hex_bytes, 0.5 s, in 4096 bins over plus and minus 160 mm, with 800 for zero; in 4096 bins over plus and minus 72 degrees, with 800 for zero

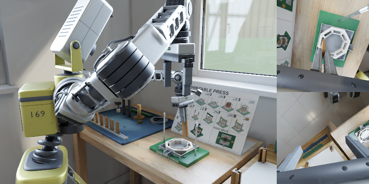R 106 131 639, 0 100 0, -29 0 96, 110. L 216 380 1052, 9 99 -10, -75 0 -66, 7. Base. Camera 535, 0 22 98, 100 2 0

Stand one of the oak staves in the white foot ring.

8008008008008008000007E88018E97FE807801FFF800800800
